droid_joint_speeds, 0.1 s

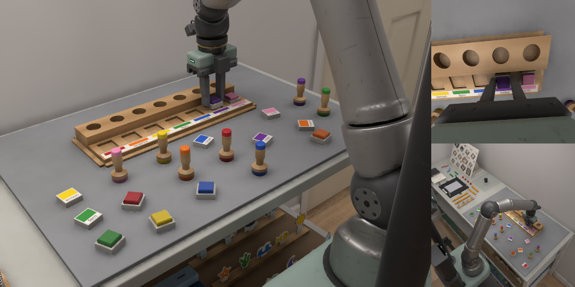R joints 4 23 -5 99 2 58 -9, 545 -67 905, 0 0 -100, 0 -100 0, 32. Torso joints 401. Camera -229 556 1371, 67 -54 -51, -64 -77 -1

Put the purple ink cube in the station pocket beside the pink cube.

[0.00, 0.02, 0.00, 0.05, 0.00, -0.07, 0.00, 0.80, 0.000]
